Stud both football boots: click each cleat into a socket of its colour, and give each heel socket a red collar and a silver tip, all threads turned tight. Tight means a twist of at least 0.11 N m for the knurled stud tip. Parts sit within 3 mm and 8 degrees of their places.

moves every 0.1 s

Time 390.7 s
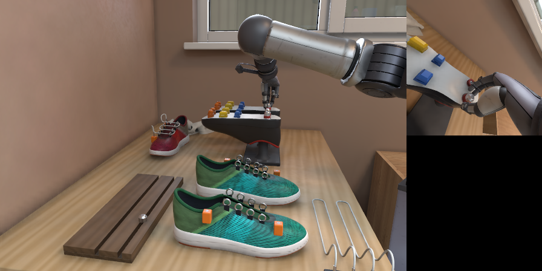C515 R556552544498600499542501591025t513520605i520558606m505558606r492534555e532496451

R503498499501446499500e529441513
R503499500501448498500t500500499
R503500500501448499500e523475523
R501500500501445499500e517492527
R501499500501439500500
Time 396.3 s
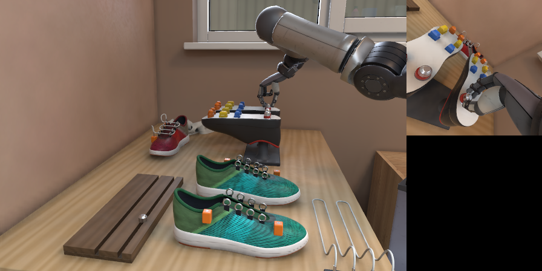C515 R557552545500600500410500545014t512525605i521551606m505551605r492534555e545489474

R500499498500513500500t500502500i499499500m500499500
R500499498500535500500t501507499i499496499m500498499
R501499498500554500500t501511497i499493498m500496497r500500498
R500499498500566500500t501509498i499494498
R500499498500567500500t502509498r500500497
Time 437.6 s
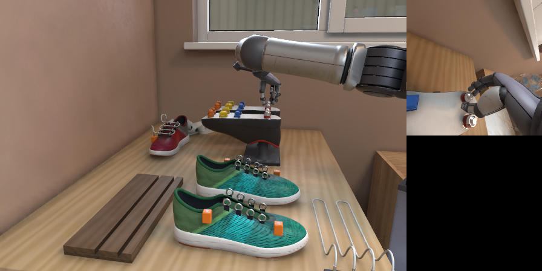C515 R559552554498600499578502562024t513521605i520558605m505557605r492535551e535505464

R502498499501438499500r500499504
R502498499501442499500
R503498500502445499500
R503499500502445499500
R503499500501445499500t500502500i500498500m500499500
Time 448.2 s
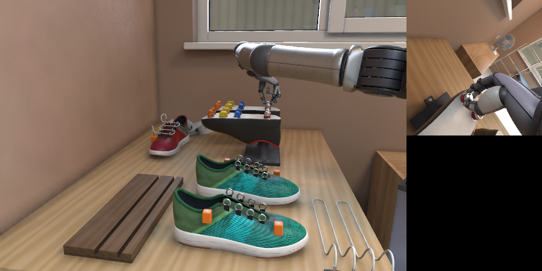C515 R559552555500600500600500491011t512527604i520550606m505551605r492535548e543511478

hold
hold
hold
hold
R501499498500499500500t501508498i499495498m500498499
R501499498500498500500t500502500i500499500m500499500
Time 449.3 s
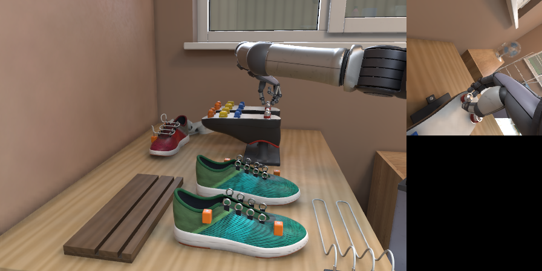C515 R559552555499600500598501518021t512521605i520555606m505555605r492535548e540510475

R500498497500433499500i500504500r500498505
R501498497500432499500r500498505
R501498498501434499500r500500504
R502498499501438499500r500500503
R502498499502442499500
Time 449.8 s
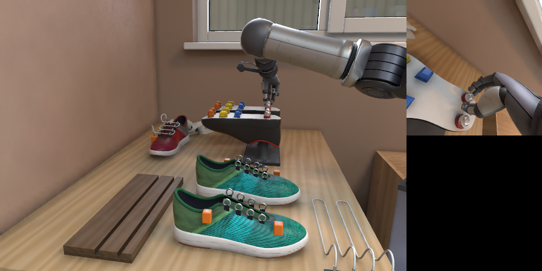C515 R559552554499600499544502590025t512520604i520558606m505558605r492534555e535497461

R503499500502445499500e523453509
R503499500501445499500
R503499500501444499500t500502500i500497499m501499500
R502500500501441499500t500505500i500493499m501496500e521493528
R501500500501437500500i500494500e511519533
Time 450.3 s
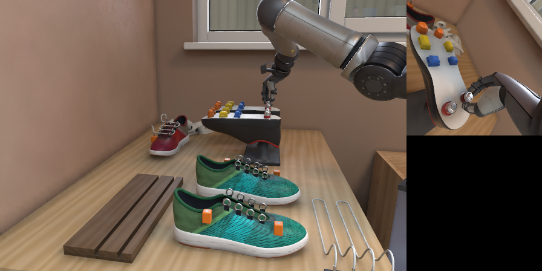C515 R560552554499600499467501594019t512523604i520554605m506555605r492534555e545482467

R500499500502448500500t500505500i500496500m500496500
Rt500504500i500501500m500495500
R499498498501489500500t500504500
R500498497500501500500t500499500m500495500
R500499498500519500500t500503499i500498500m500499500
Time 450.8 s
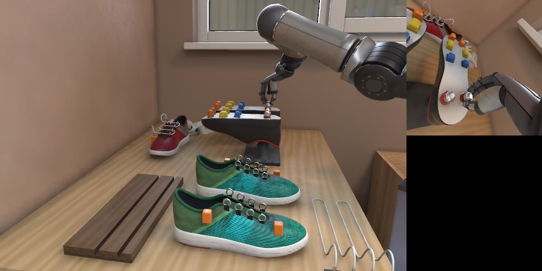C515 R560552555500600500437500578015t512526605i520555605m506551606r492534555e546488474

R500500498500540500500t501507498i500495499m499497498r500500499
R500499498500555500500t501511497i499494499m499496498r500500497e481496468
R499498497500560499500m500496498
R499499498501558499500t502510497i499495498r500500498
R499499499501556500500i499494498m500495498r500500498
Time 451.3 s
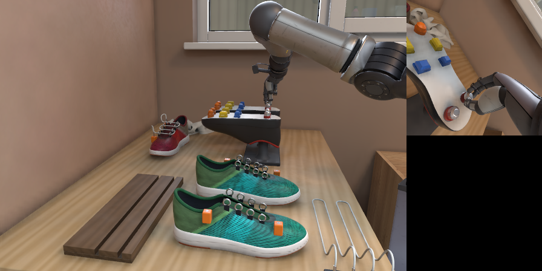C515 R560552554500600499498501600011t511528604i520553605m505551605r492534552e540487464

R499499499501555500500t503509497r500500498
R499498499501558500500r500500498
R500499500500562499500r500500498
R500499500500566499500
R501498500500569499500r500501498
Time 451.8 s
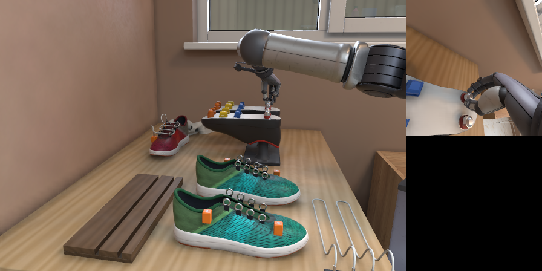C515 R559552554499600499578502562011t511528604i520553605m505551605r492534549e534503463

R501498500501571499500
R501498500501572499500
R501498499500560498500
R502498499500539499500t504510497r500501499
hold
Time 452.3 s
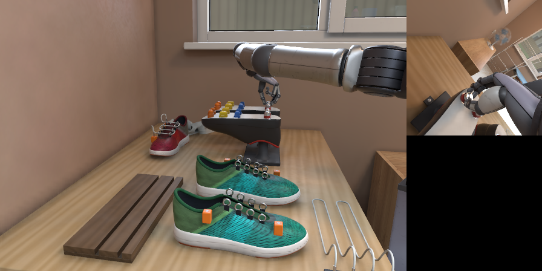C515 R559552554500600500599500489011t511528604i520552605m505551605r492535548e544511481

R502498498500506500500
hold
hold
R502498499500499500500t503508498i499496499m500497499r500501500
R502498499500498500500t501503500i500499500m500499500r500501500
R501499499500495500500t500499500i500501500m500501500r500499500
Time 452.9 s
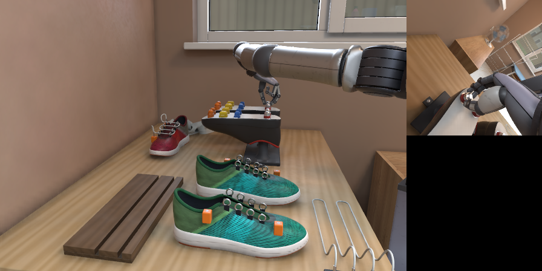C515 R559552554500600500599500484012t511527604i520552605m505551605r492536547e545511482

R501499499500490500500t500499500i500502500m500502500r500499500
R501499499500472500500t500498500i500504500m500504500
R500499499500453500500t501497500i500505500m500505500
R500499498500438499500t501496500m500505500r500499504
R500499497500432499500t502497500r500498505
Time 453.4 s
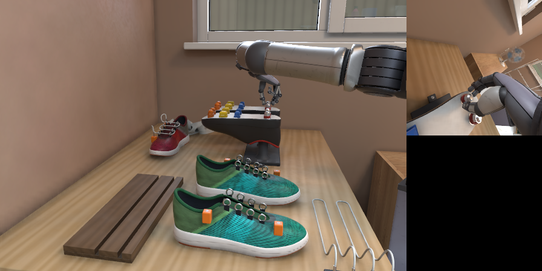C515 R559552555499600500596501528022t511522605i520557605m505556605r492535548e538508471

R501499497501432499500m500502500r500499506
R501498498501433499500r500500505
R502498499501437499500
R502497499501441499500
R503498500502444499500
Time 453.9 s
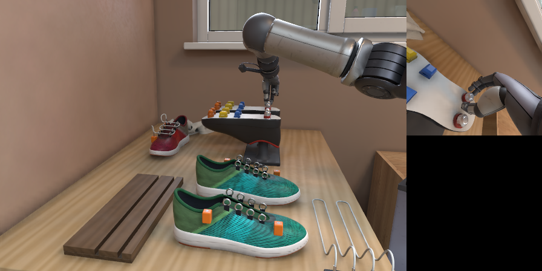C515 R559552554499600499535502594025t513521605i520558605m505558605r492534555e537492461

R503499500502446499500e529460517
R503500500501446499500t500502500i500499500m500498500e522482522
R502500499501442499500t500506500i500496500m500495500e516502528
R500499500501437499500i500496500m500495500e508525533
R500499500502448500500t500505500i500495500m500495500e503530528
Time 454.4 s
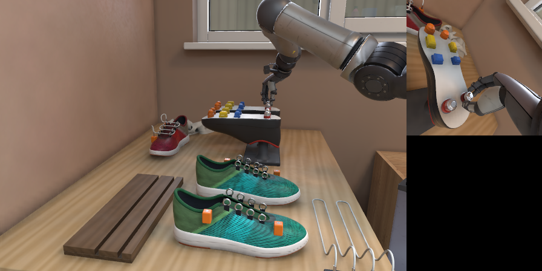C515 R560552554500600499458501591017t513525605i520555605m505554605r492534555e545484470

Rt500505500i500495500m500495500
R500498498501489500500t500500499i500495500m500494500
R500499498500501500500t500502499i500499499m500499499
R500499498500520500500t500507498i499498499m500498498
R500499498500541500500t501512497i499496498m500496497r500500498
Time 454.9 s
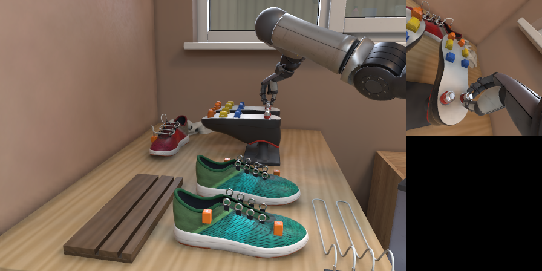C515 R560552555500600500439500579013t513526605i520552605m505551605r492534555e545489473

R500499497500555500500t501513496i499495498m500495497
R500499498500559500500i499494498m500495498r500500498
R499498498501558500500r500500498
R499498499501556500500t502511497m499494498r500500498
R499498499501555500500r500500498
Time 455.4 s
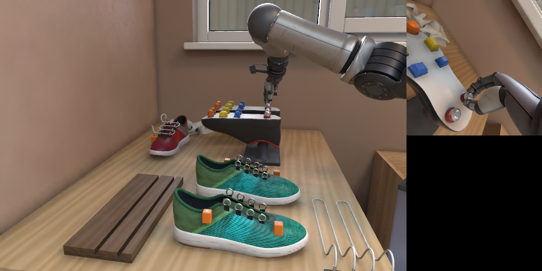C515 R560552554500600499506501600011t512528604i520552605m506551605r492534552e538490462

R500499500501557500500
R500499500500562500500t503511497r500500498
R501499500500567500500
R501499499501570500500
R501498499501571499500r500501498
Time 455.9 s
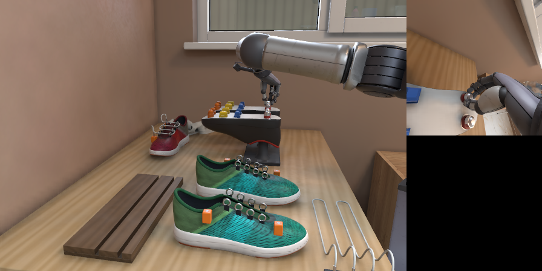C515 R559552554499600499584501554011t512528604i520552605m505551605r492534550e535506465

R501498499500572499500
R502498499500560500500
R502499498500538500500
R502499498500518500500r500501499
hold
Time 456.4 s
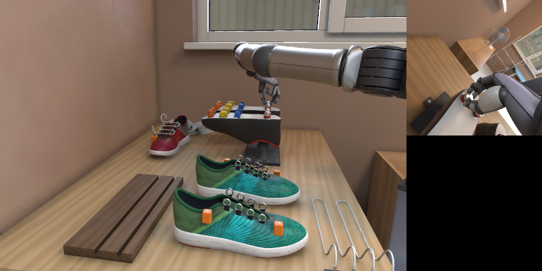C515 R559552554500600501599500485011t512527605i520551605m505550605r492535548e545511481

hold
hold
R501499498499499501500t503509497i499496499m500496498
R501499498499498501500t501503499i500499499m500499499
R501499498499495501500t500499500i500501500m500501500
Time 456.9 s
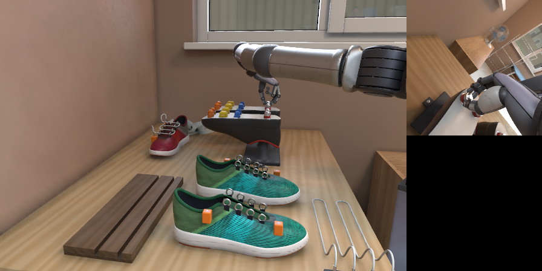C515 R559552554500600500599500484012t512526605i520552605m505550605r492536547e545511482

R501499498500490500500t500498500i500502500m500502500
R501499499500472500500t500497500i500504500m500504500
R500499499500453500500t500497500i500505500m500505500
R500499498500438500500t501495499m500506500r500499504
R500499497500432500500t501497499r500498505
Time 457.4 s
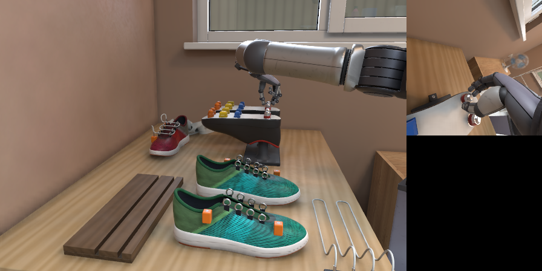C515 R559552555499600500593501537024t512521604i520557605m505557605r492535549e538508471

R501499497501432499500t501499500r500498506
R501498498501434499500m501501500r500499504
R501498499501438499500r500500503
R502497499501442499500
R503498500502445499500i500501501e524452509
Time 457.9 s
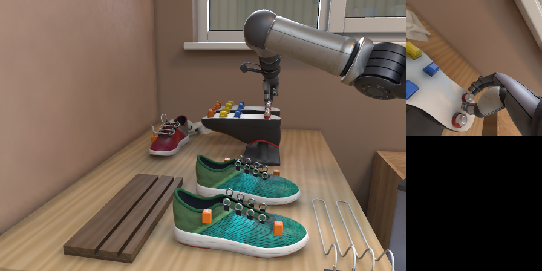C515 R559552554499600499529501596025t513520605i520557605m506558605r492534555e536492461

R504499500502445499500r500500501
R503500500501445499500t500502500i500499500m500499500
R502500500501441499500t500506500i500494500m500496500e519496528
R500499500501437499500m500496500e509523533
R500499500502448500500t500505500i500495500m500496500e501533528
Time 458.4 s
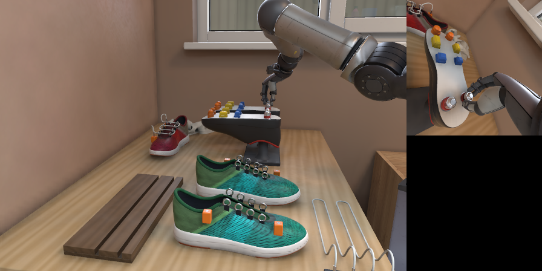C515 R560552554500600499458501591017t513525605i520554606m506555605r492534556e545484470

Rt500505500i500499500m500495501
R500498498501489500500t499500500e497515507
R500498498500501500500m500495500
R500499498500519500500t500504499i500497499m500498499
R500500498500540500500t501509498i499495499m499496498r500500499
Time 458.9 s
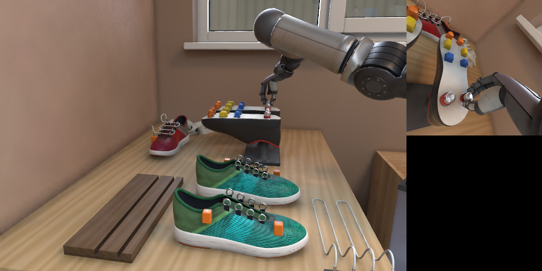C515 R559552555500600500444500583013t512526605i520552605m506551606r492534555e544490473

R500499498500555500500t501513496i499494498m499495497r500500497
R500499498500559500500
R500499499501558500500i499494498m500495498r500500498
R499499499501557500500t503511497i499493498m500494498r500500498e481524480
R499498499501557500500r500500498
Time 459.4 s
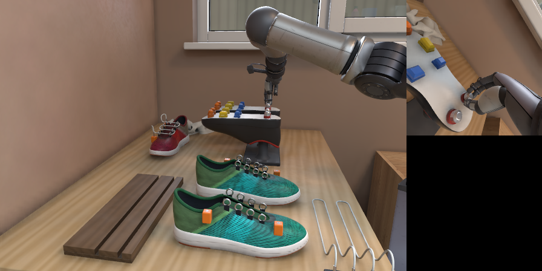C515 R559552554500600499521501598011t511528604i521552605m505551605r492534552e538490462

R500499499501559500500r500500498
R500499499500563500500r500500498
R500499500500567500500
R501499500500570500500r500500498
R501499500500572499500
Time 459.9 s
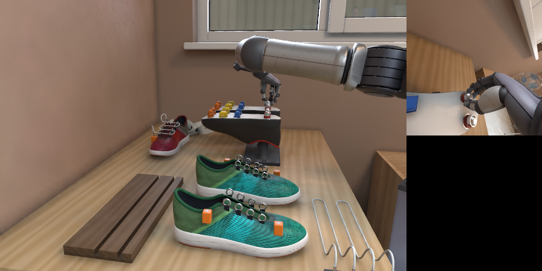C515 R559552554499600500590501544011t511528605i521551605m505551606r492534549e535507466

R501499499500572499500
R501499499500558499500t504512496i498494498r500501499
R502499498500536499500
hold
hold
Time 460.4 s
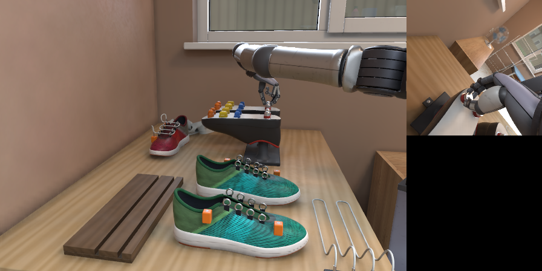C515 R559552554501600501599499484011t511527605i520551605m505550605r492535548e545512481

Rm500496498r500501499
hold
Rt502509498i499496499m500497499
R501499499499499501500t501503500i500499500m500499500r500499501
R501499499499498501500t500499500i500501500m500501500
R501499499499495501500t500498500i500502500m500502500
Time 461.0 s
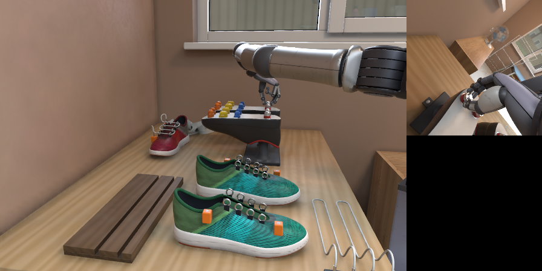C515 R559552554501600500599500485013t511526605i520552605m505550606r492535548e545512482

R501499499500489501500t500497500i500504500m500504500
R500499498500471501500t501496500i500505500m500506500
R500499498500452500500t501495499i500504500m500506500r500499503
R500499497500437500500t501497499r500499505
R500499497501432499500t501499500r500499505
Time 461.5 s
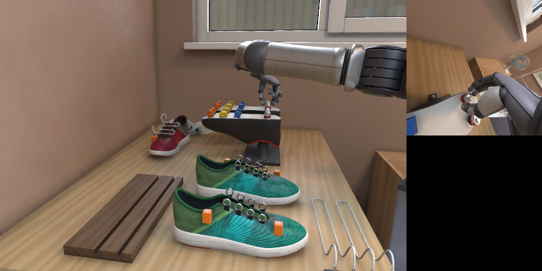C515 R559552555499600499592502539025t512520604i520557605m505558606r492534552e538509471

R501499498501432499500i500501500r500500504
R501498499501434499500r500500503
R502498499501438499500
R502498499501442499500
R503498499502445499500
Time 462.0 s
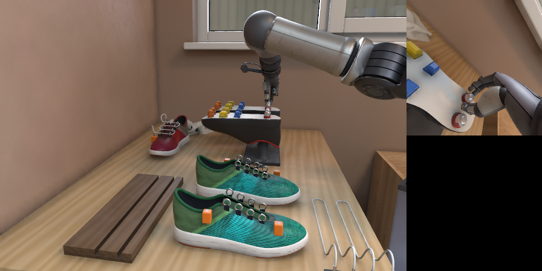C515 R559552554499600499527501596026t513520605i520558605m505558606r492534555e536493461

R503499499501445499500e527461517
R503499500501445499500t500504500i500497500m500497500
R502500500501440499500t500507500i500495500m500494500e519497529
R500499500501437500500i500495500e511520534
R500499500502450500500t500506500i500495500m500494500
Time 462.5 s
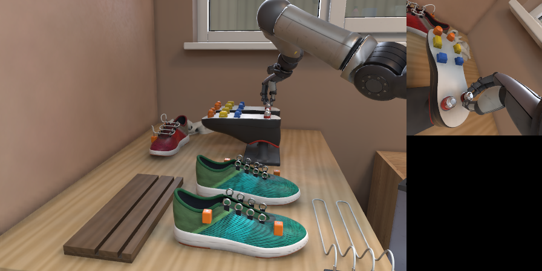C515 R560552554500600499448501586015t513526605i520554606m505553606r492534555e545484470

Rt500506500i500499500m500494500
R500499498501491500500t500501500m500494500e500508505
R500499498500502500500t500505498i500497499m500498499
R500499498500521500500t500509497i499494499m500497498r500500499
R500499498500542500500t500511497m500496497r500500497
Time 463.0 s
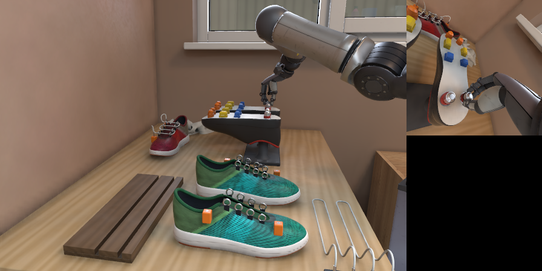C515 R560552555500600500445500583011t513527605i520552606m505550606r492534555e545489473

R500499498500556500500
R499499498500560500500r500500498
R499499498501558500500t502511497i499495498m500494497r500500498
R499499499501556500500t503511496i499494498r500500498
R499499499501555500500t503512496i499493498m500493497r500500498
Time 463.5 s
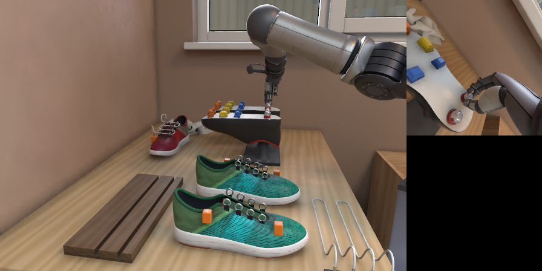C515 R559552554500600499522501597011t512528605i520552606m505551605r492534551e538489462

R500499499500558500500r500500498
R500499499500562500500i499494498r500500498
R501499499500567500500r500501498
R501499499501570500500
R501499500501571500500
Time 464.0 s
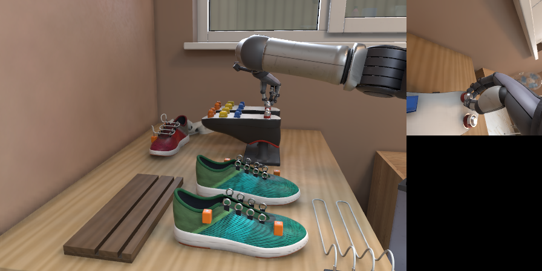C515 R559552554499600500590501544011t511528605i520551605m505551605r492535548e535506465

R501498500500572500500
R501498499500558500500t505513496r500501499
R502499498499536499500
hold
hold
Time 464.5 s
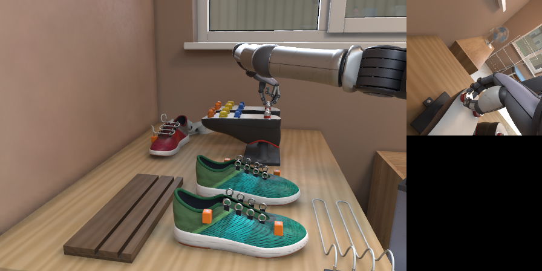C515 R559552554501600501599499485011t512528605i520551605m505550605r492536547e545511481

hold
R502498499499501501500
hold
hold
hold
R502499499500499501500t503509497i499496499m500496498
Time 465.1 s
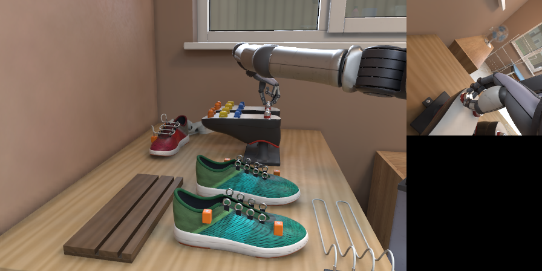C515 R559552554500600500599500483011t512527605i520551605m505550605r492536547e546511482

R502499499500498501500t501503500i500499500m500499500
R501499499500495500500t500499500i500501500m500501500
R501499499499490500500t500498500i500503500m500503500
R501499499499472500500t500498500i500504500m500504500
R500499499500452501500t501497500i500505500m500505500
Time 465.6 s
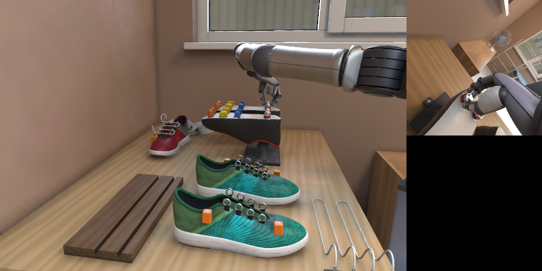C515 R560552555500600500600500495017t512524605i520554605m505553605r492536547e543511479

R500499497500437501500t501495499i500504500m500506500r500499504
R500498496500431500500t501497499r500498505
R501499497500431499500m500502500r500498505
R501498499501434499500r500500504
R501498499502438499500r500500503
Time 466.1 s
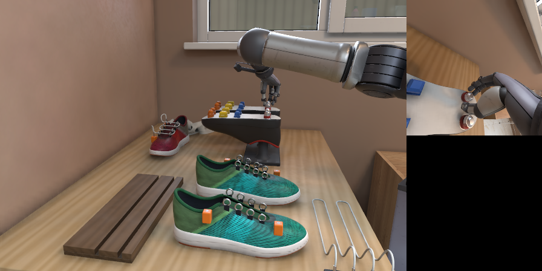C515 R559552554498600499564502577025t513520604i520558605m505558605r492533553e534500462

R502498499502442499500
R503498499502445499500t500504500i499495500m500495500r500500502e525451510
R504499500501446499500r500500501
R503500500501446499500t500504500i500494500m500494500e521483522
R501499500501453499500t500504500i500494500m500494500
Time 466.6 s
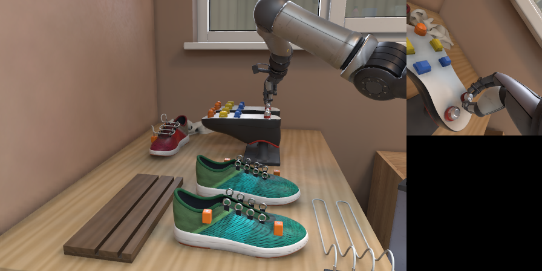C515 R559552554499600499490501600017t513524604i520554606m505553606r492534556e543482465

Ri500500499m500494499
Rt500504500i500500499m500500499
R499499498501499500500t500501499i500496499m500499499
R500499498500511500500t500505498i499493499m500496498r500500499
R500499498500529500500t500507498i499492499m500494498r500500497
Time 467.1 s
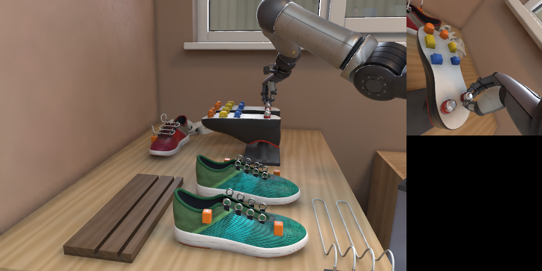C515 R560552555500600500468500595013t513526604i520552606m505551605r492534555e545483468

R500499498500543500500
R499499497500552500500i499495498r500500497
R499499498500555500500t502508498i498494498
R499499498500557500500t503509498m499494498r500500498
R500499498501559499500t503510497i499493498m499493497r500500498
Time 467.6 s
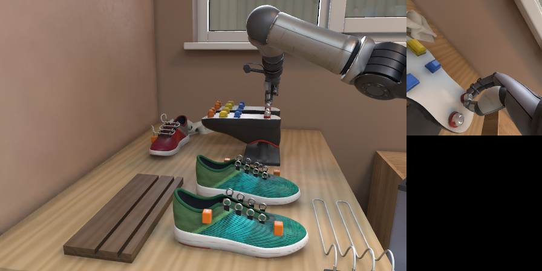C515 R559552554499600499534502594011t511527604i520551606m505550605r492534551e537492461

R500499498501561499500i499493498r500500498
R501499499501562499500t503509497r500500498
R501499499500562499500r500501498
R501499499500562499500
R501499499500562499500
